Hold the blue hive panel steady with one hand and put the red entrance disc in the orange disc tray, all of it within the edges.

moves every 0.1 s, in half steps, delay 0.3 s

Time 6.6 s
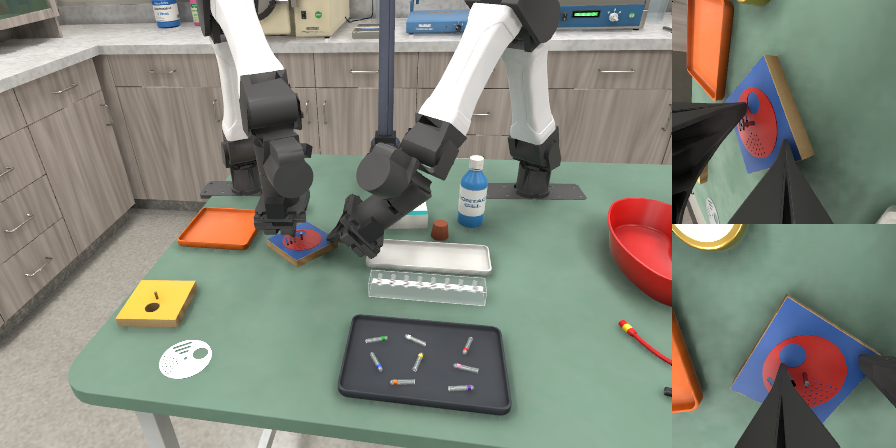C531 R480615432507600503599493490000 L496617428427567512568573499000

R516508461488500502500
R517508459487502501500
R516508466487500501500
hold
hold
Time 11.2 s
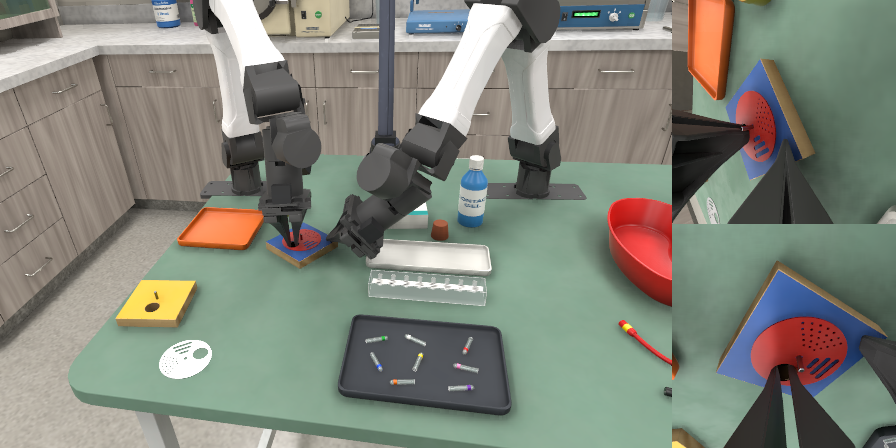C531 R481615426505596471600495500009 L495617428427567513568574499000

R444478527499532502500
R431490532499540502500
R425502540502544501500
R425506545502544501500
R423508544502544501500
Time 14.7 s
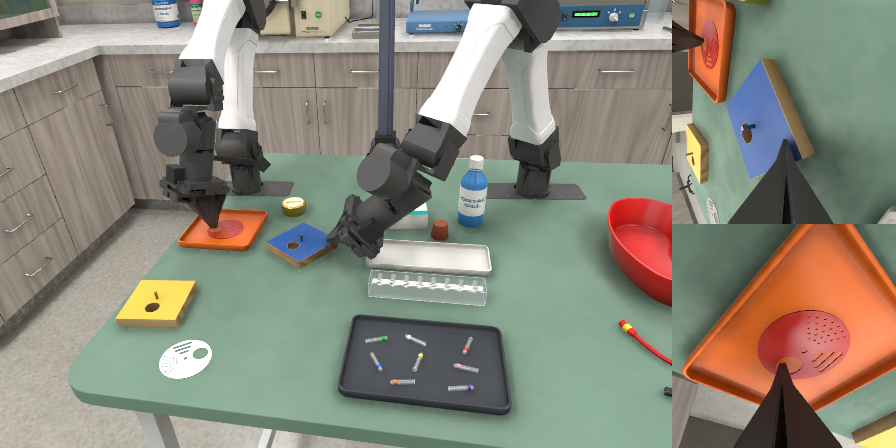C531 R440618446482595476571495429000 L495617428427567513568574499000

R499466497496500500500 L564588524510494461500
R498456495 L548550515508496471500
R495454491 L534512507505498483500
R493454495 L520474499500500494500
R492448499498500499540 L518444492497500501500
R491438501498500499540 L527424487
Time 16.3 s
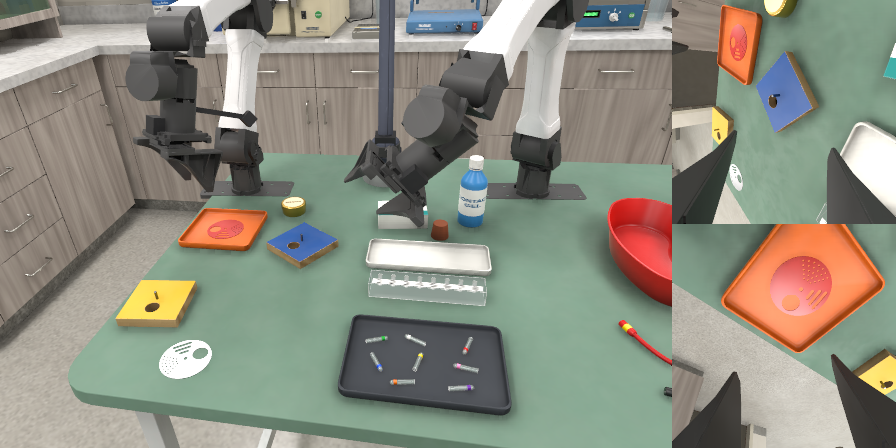C531 R436596447483596477570495429075 L510595426427567513568574499075

hold
hold
hold
hold
hold
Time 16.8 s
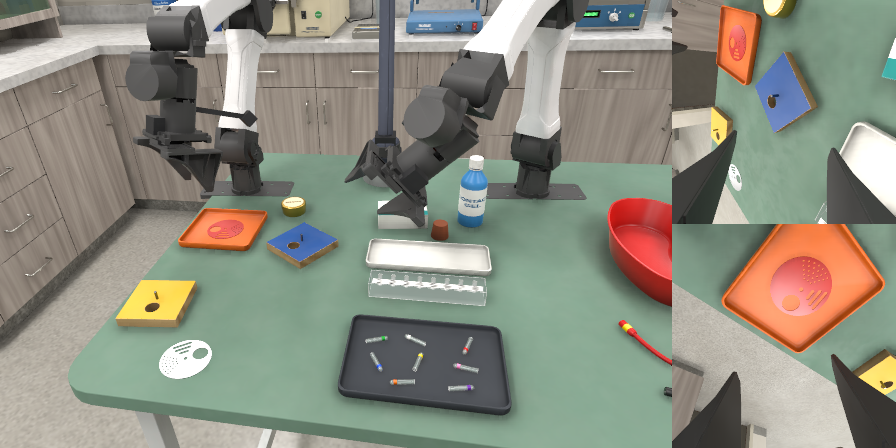C531 R436596447483596477570495429075 L511595426427567513568573499075

hold
hold
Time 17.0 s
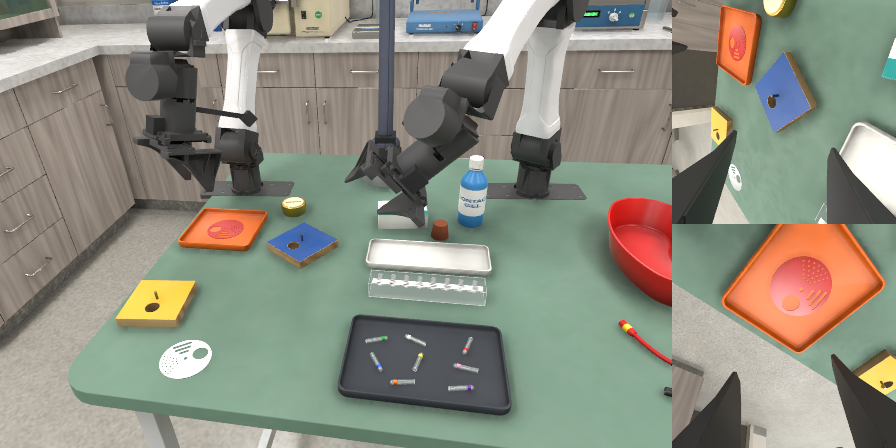C531 R436596447483596477570495429075 L511595426427567513568573499075

hold
hold
hold
hold
hold
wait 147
done
